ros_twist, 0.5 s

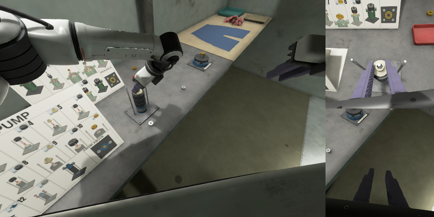R 409 -446 281, 52 -23 -82, -41 -91 -1, 28. L 551 36 169, 38 45 -81, 77 -64 0, 28. Base. Camera 144 -12 529, 60 -10 -79, -16 -99 0

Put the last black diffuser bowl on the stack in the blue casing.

right_twist: {linear: {x: 0.000, y: 0.000, z: 0.000}, angular: {x: 0.00, y: 0.00, z: 0.00}}
right_gripper: {position: 0.028}
left_twist: {linear: {x: -0.007, y: -0.007, z: 0.042}, angular: {x: 0.00, y: 0.00, z: 0.00}}
left_gripper: {position: 0.028}
cmd_vel: {linear: {x: 0.000, y: 0.000}, angular: {z: 0.000}}
